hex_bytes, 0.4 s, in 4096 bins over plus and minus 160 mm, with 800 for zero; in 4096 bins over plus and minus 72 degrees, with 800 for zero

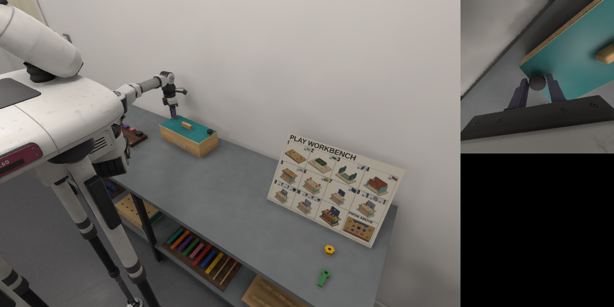R -353 715 1325, 0 100 0, 45 0 -89, 37. Base. Camera 1651, -2 61 80, 100 3 0

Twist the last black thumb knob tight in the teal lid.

8008008007FE8007EECD1800800800
